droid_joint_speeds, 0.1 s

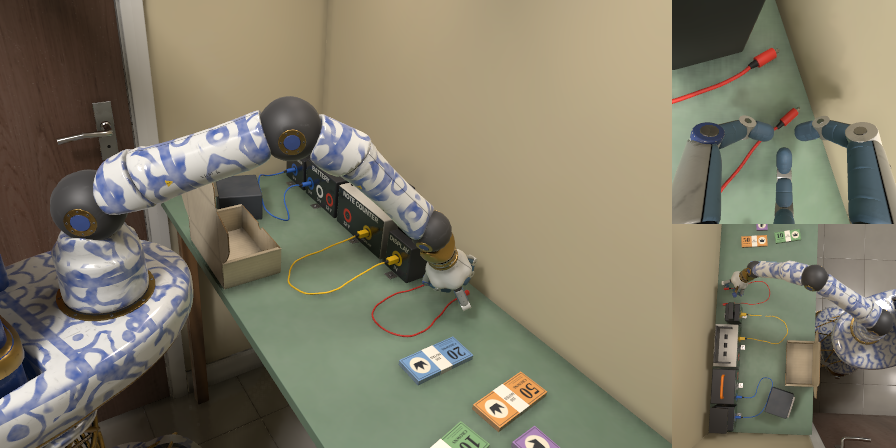R joints 47 60 5 74 43 22 -12, 604 -427 32, 56 -11 -82, 23 -93 28, 26, tips 0 -21 132, 19 11 133, -18 11 133. Torso joints 542. Base. Camera -314 -730 745, 70 49 -52, 60 -80 6

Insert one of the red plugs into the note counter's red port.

[-0.10, 0.24, -0.07, -0.30, -0.02, 0.04, 0.11, 0.82, 0.000, 0.000, 0.000, 0.000, 0.000, 0.000, 0.000, 0.000, 0.000, 0.000, 0.000, 0.000, 0.00]
